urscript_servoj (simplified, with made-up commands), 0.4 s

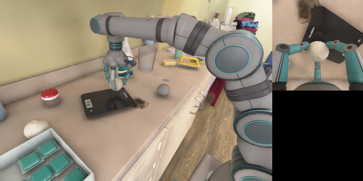R joints -13 23 5 66 0 86 -57, 630 65 87, -1 0 -100, 34 94 -1, 60, tips 0 -40 177, 35 20 177, -34 19 177. Camera 140 429 446, 58 -61 -55, -69 -72 7
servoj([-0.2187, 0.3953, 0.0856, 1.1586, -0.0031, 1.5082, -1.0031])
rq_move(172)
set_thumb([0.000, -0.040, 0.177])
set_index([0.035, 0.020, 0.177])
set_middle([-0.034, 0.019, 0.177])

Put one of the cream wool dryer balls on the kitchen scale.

servoj([-0.2276, 0.3991, 0.1092, 1.1833, 0.0022, 1.4486, -0.9955])
rq_move(192)
set_thumb([0.000, -0.035, 0.176])
set_index([0.030, 0.015, 0.175])
set_middle([-0.029, 0.015, 0.175])
